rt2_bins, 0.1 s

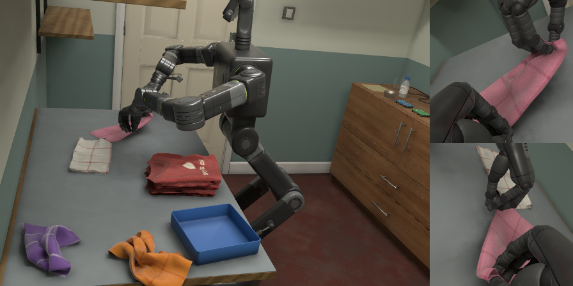R 355 -123 72, 1 2 -100, 77 64 3, 0, tips 17 42 122, 21 57 125, 4 57 124, -12 54 122, -28 55 110. L 425 11 51, -4 -12 -99, -48 87 -9, 0, tips 14 -43 124, 21 -52 126, 4 -53 125, -12 -51 121, -27 -53 109. Base. Camera 586 1742 784, -26 -88 -40, -96 23 13

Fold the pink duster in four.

0 126 127 125 128 127 128 255 128 128 128 128 128 128 128 128 128 128 128 128 128 128 128 125 124 125 127 129 129 255 128 128 128 128 128 128 128 128 128 128 128 128 128 128 128 128 128 128
